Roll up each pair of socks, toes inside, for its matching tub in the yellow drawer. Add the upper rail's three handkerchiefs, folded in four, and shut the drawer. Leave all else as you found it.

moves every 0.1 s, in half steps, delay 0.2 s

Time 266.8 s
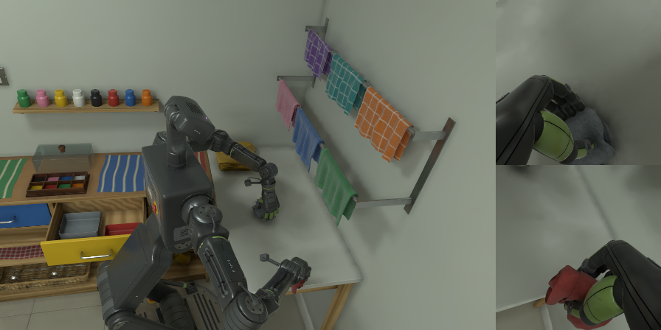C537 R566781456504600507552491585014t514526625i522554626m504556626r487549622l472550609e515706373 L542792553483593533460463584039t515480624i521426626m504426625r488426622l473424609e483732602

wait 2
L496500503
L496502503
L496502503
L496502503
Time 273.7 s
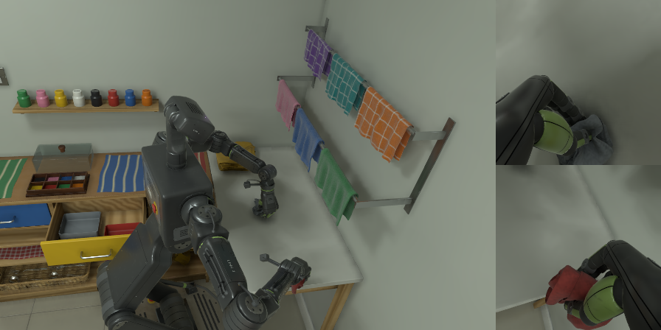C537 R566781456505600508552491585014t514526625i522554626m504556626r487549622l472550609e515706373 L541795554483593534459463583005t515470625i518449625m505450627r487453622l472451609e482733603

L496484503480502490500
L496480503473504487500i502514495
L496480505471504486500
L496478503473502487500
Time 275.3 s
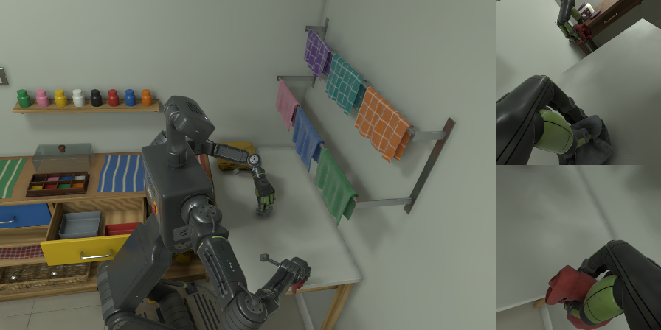C537 R566781456504600508552491585014t514526625i522554626m504556626r487549622l472550609e515706373 L541785552514592464466539586004t516468625i520449626m505449627r487452622l472451609e457746609

L496500498471504490500
L496502498472504489500
L498502499472504489500
L498502499471504490500
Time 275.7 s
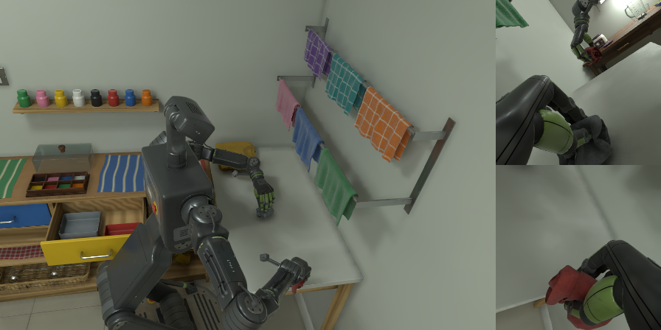C537 R566781456504600508552491585014t514526625i522554626m504556626r487549622l472550609e515706373 L542784550519580444473560576004t516468625i520449626m505449627r487452622l472451609e456752605

L497504496470502492500
L497504496473502491500
L497504496475502492500
L497502496477502493500
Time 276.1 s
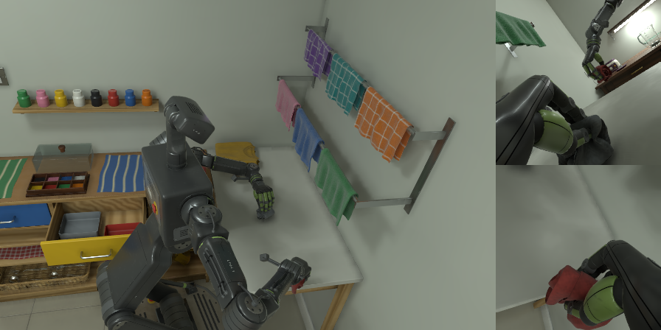C537 R566781456505600508552491585014t514526625i522554626m504556626r487549622l472550609e515706373 L542784549523565427480576561004t516468625i520449626m505449627r487452622l472451609e457758599

L496502498480502495500
L498500499487502496500
hold
L498498499498500499500
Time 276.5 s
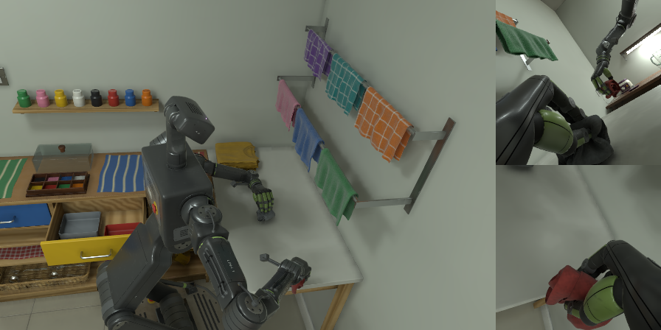C537 R566781456504600508552491585014t514526625i522554626m504556626r487549622l472550609e515706373 L542785548525550417485587547004t516468625i520449626m505449628r487452622l472451609e459763593

L497498501
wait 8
L496500503
L496504505
L496506509498502499500
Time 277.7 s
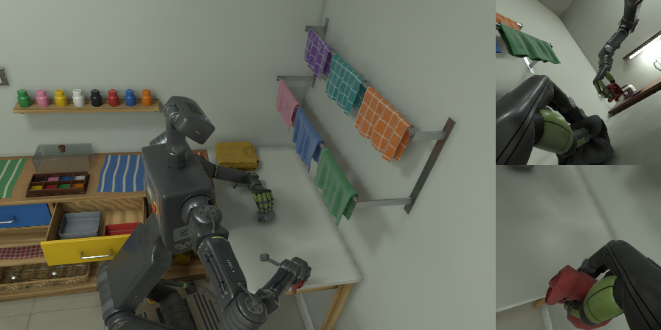C537 R566781456504600508552491585014t514526625i522554626m504556626r487549622l472550609e515706373 L542785548525547416486588545004t516468625i520449626m505449628r487452622l472451609e460763592

L496504509
L495502511
L495502511
L495502511
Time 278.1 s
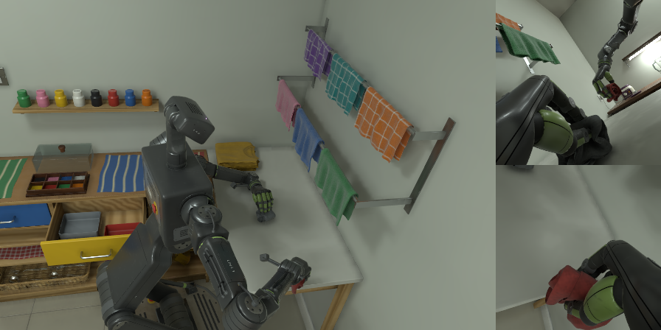C537 R566781456504600508552491585014t514526625i522554626m504556626r487549622l472550609e515706373 L542786549525547415487588545004t516468625i520449626m505449628r487452622l472451609e461763592

L495502511501500498500
L495500511
L496500513502502501500
L496500513
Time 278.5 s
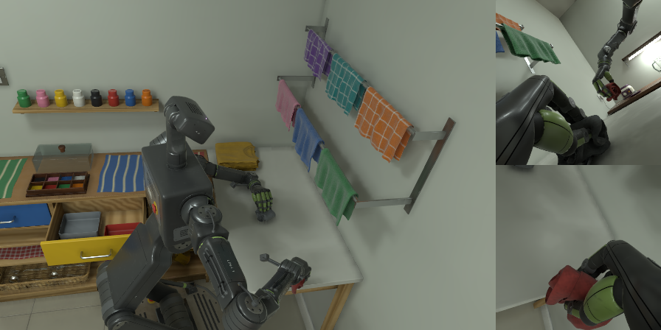C537 R566781456504600508552491585014t514526625i522554626m504556626r487549622l472550609e515706373 L541787552525547415487588545004t516468625i520449626m505449628r487452622l472451609e461763592

L495500511
L495500511
L495500511503502499500
L495502511
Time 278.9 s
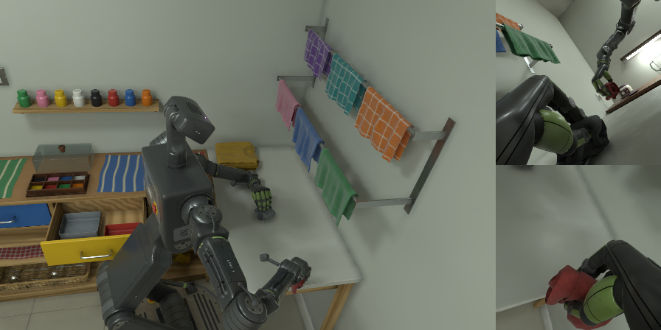C537 R566781456504600508552491585014t514526625i522554626m504556626r487549622l472550609e515706373 L540787554524548415487588546004t516468625i520449626m505449628r487452622l472451609e461762593

L497502512502502501500
L497502512502500501500
L495500511504500502500
L495502511504502502500
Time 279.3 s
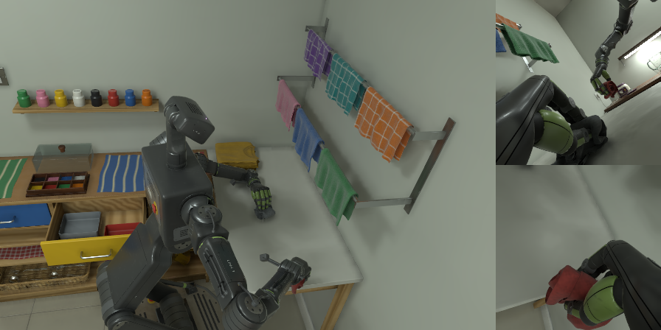C537 R566781456504600508552491585014t514526625i522554626m504556626r487549622l472550609e515706373 L540788557523549416487587547004t516468625i520449626m505449628r487452622l472451609e462761593

L497502512504502500500
L497502510
L495502511504502502500
L495502511504502502500
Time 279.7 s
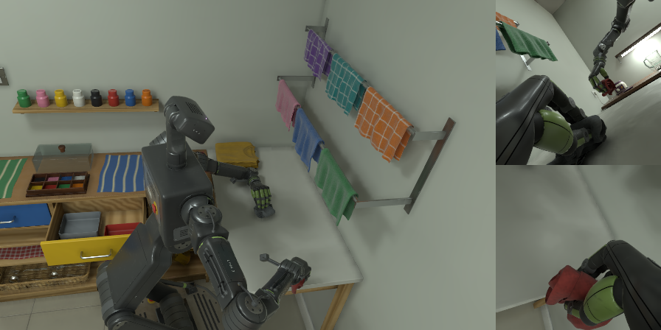C537 R566781456505600508552491585014t514526625i522554626m504556626r487549622l472550609e515706373 L539789559522552417487586550004t516468625i520449626m505449628r487452622l472451609e463760594

L495502511504502500500
L496502509504502500500
L497502510
L497500505502502501500
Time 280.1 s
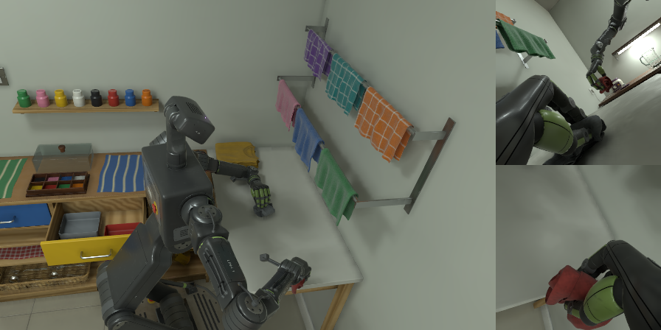C537 R566781456504600508552491585014t514526625i522554626m504556626r487549622l472550609e515706373 L539790561520554418487584553004t516468625i520449626m505449627r487452622l472451609e463759595

hold
L497498501
hold
hold
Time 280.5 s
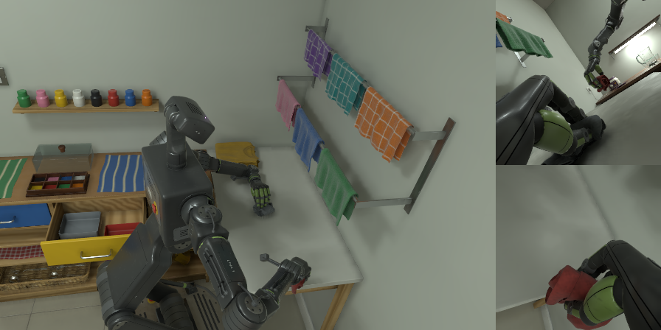C537 R566781456504600508552491585014t514526625i522554626m504556626r487549622l472550609e515706373 L539790562519556419487583554004t516468625i520449626m505449627r487452622l472451609e464759595

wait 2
Lt501475492i499513495m500509495r500500499l500499501
Lt500484495i500504498m499502496r500495499l500495501
L497498501503498499500t499494498i501494500m499494498r500489501l500490501
L497496501506498501500t499497499i501494499m500493498r501492500l500490500
L496496503506498501500t499501499i501489499m500492498r501490499
L496498503506500501500i500492498m500494499r500494499l501494499
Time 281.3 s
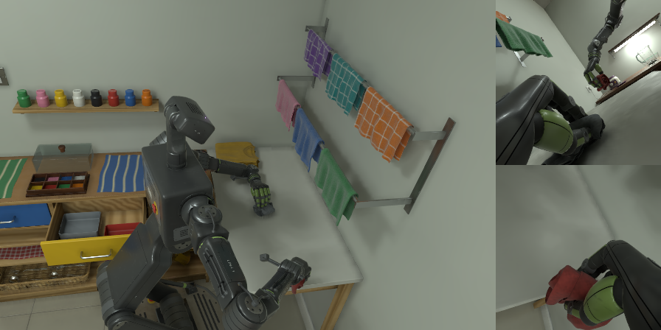C537 R566781456504600508552491585014t514526625i522554626m504556626r487549622l472550609e515706373 L539790562520557420487582555008t516466625i521444627m504444626r487444623l472444610e464759595

L498498504508500502500t499505500i500491498m500492499r500494500l500493500
L497496505510500503500t499506500i500496499m500495500r500495500l500493500
L495496511518500504500t500504501i500499501m500498501l500495500
L493496519524500505500t500502500m500500501
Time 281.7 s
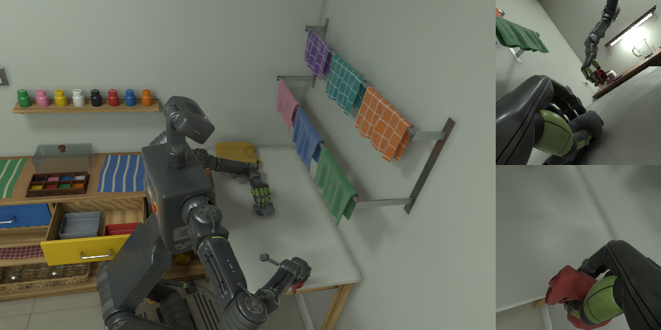C537 R566781456504600508552491585014t514526625i522554626m504556626r487549622l472550609e515706373 L539790563519562424486579560021t515470624i521433624m504435624r487436622l472435609e462758597

L493496523528500507500
L493496523530500508500t500501500i500499500m500499500r500498500l500498500e488468530
L495490515531500509500i500499500e487466531
L497478505532498507500t500504500i500497500m500496500r500496500l500496500e486468529
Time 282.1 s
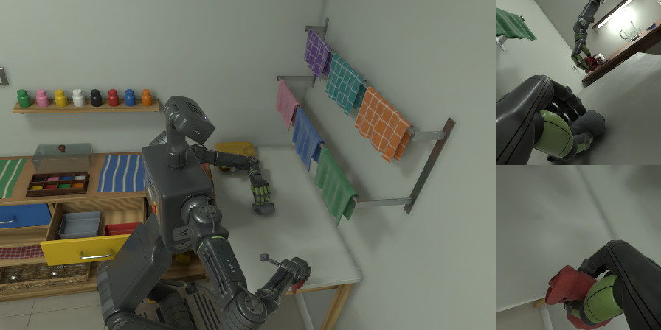C537 R566781456505600508552491585014t514526625i522554626m504556626r487549622l472550609e515706373 L537790567516576437482565574024t515473624i521433625m504434625r488433621l473432609e459754602

L498466499530498506500e486466529
L498456499528498507500t500505500i500495500m500495500r500496500l500495500
L498464499523498507500r500497500
L499474497522498506500t500505500i500495500m500496500r500495500l500495500
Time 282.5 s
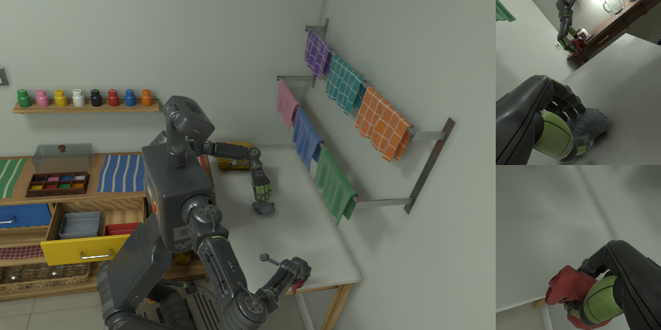C537 R566781456504600507552491585014t514526625i522554626m504556626r487549622l472550609e515706373 L537786569512589457478545587031t515476624i521430625m504430626r488429621l473428609e456747608

L500484496520500505500i500496500m500496500r500496500l500496500
L500486496518500504500t501505500i500496500m500496500r500495500l500496500
L501486494516500503500t501505500i500496500m500496500r500496500l500496500
L501488494516498503500t500505500i500496500m500496500r500496500l500496500
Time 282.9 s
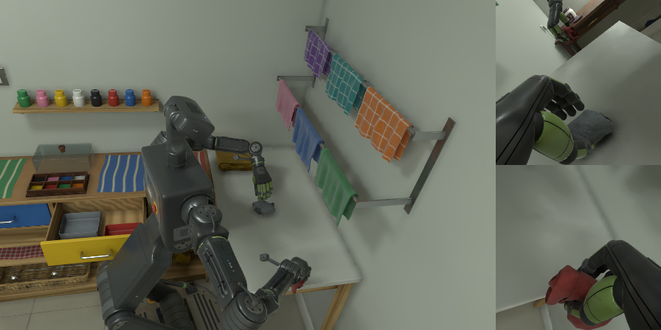C537 R566781456504600507552491585014t514526625i522554626m504556626r487549622l472550609e515706373 L537782569508596472475529592042t514481624i521425625m504425626r487424622l473422609e457741612

L501490494516498503500t500505500i500496500m500496500r500496500l500496500
L499492493513500504500t500505500i500495500m500495500r500495500l500496500
L501490489513500504500t500504500i500495500m500495500r500495500l500496500
L501492489513500504500t500504500i500495500m500495500r500496500l500496500
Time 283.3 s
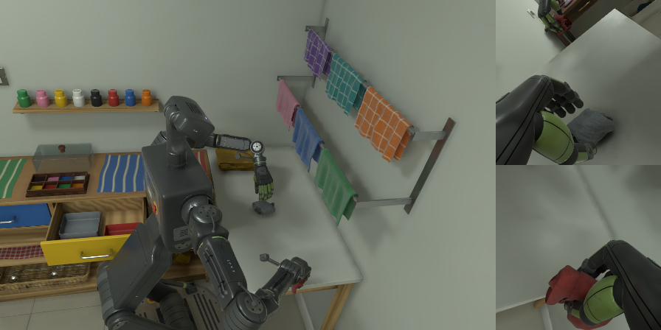C537 R566781456505600508552491585014t514526625i522554626m504556626r487549622l472550609e515706373 L538780568505599484473517595053t515487624i521420625m504419626r487419622l473417609e459738613

L503492490512500503500t500504500i500496500m500496500r500496500l500496500
L503492488510500503500t500505500i500495500m500495500r500495500l500496499
L503494488510500503500t500505500i500496500m500496500r500495500l500496499
L502496487508500502500t500506500i500495500m500495500r500495500l500496498
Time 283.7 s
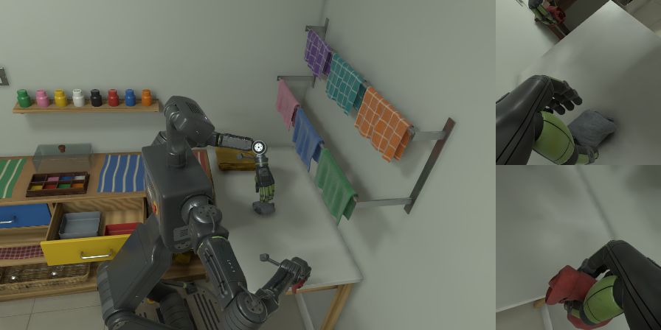C537 R566781456504600508552491585014t514526625i522554626m504556626r487549622l472550609e515706373 L538778566502600494473507596064t515492624i521414625m504414626r487413622l472411609e462736613

L502494487506500501500t500505500i500496500m500496500r500496500l500496499
L503496486506500501500t500506500i500495500m500494500r500495500l500495498
L503496486506500501500i500496500r500496500l500497499
L503496486504500502500t500505500i500495500m500495500r500495500l500497498
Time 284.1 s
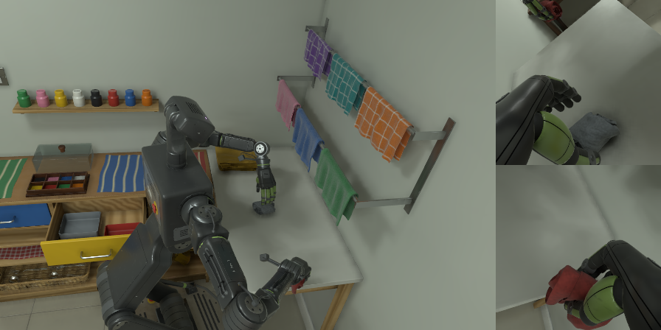C537 R566781456504600508552491585014t514526625i522554626m504556626r487549622l472550609e515706373 L539778564500600500473500596076t515499625i521408626m504408626r487407622l472406607e465734612

L504496487502500501500
L503498488502500501500t500503500i500497500m500497500r500497500l500497499
L502498492
L501498494
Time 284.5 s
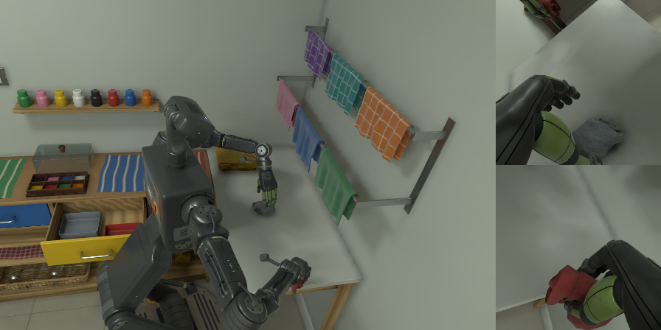C537 R566781456504600508552491585014t514526625i522554626m504556626r487549622l472550609e515706373 L541777560499600503473497596088t515505625i521402626m504402626r487402622l473404607e468734611

hold
hold
hold
L497506505501494498500t500501500i500499500m500498500r500498500l500499499
L498514508499488497500t500503500i500497500m500496500r500496500l500497499
